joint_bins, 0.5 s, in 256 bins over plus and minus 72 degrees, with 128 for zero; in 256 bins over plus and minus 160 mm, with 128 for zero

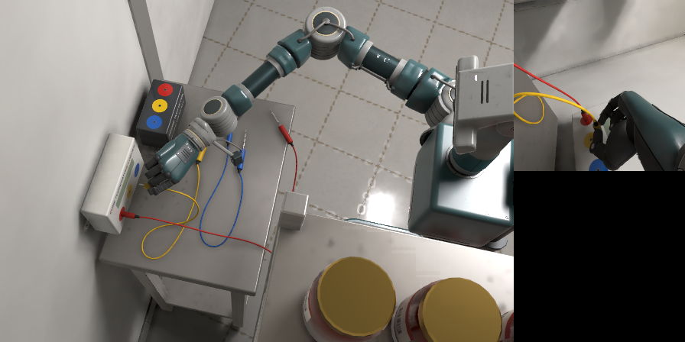R joints 93 25 -100 82 -155 -3 -147, 689 137 122, 67 45 -59, -4 82 57, 2, tips 18 34 106, 18 57 108, 7 45 62, -10 43 56, -22 42 51. Torso joints 600. Base. Camera 392 529 1211, 6 -41 -91, -98 -22 3

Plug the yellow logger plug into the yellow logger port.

122 122 131 120 127 130 127 0 128 128 128 128 128 128 128 128 128 128 128 128 128 128 128 128 128 128 128
